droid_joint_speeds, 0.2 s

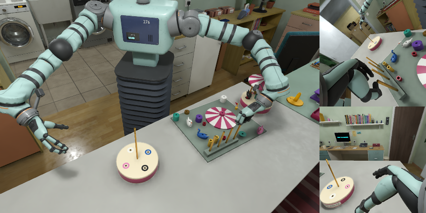R joints 75 24 -36 15 132 -83 0, 645 -120 200, -35 62 -70, 88 47 -2, 81, tips 13 -10 103, 18 89 104, 3 90 105. L joints -2 83 -8 81 145 -70 -57, 379 516 135, 5 -6 -100, -63 78 -7, 8, tips 14 -24 90, 15 -53 91, 5 -36 62. Torso joints 322. Base. Camera 1002 263 711, -75 -12 -65, -18 98 2

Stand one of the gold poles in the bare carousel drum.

[0.00, 0.00, 0.00, 0.01, 0.00, 0.00, 0.00, 0.00, 0.000, 0.000, 0.000, 0.000, 0.000, 0.000, 0.000, 0.000, 0.000, 0.01, -0.03, -0.02, -0.01, -0.03, 0.01, -0.01, 0.91, 0.000, 0.000, 0.000, -0.002, -0.007, 0.002, 0.000, 0.000, 0.000, 0.000, 0.000, 0.000, 0.00]
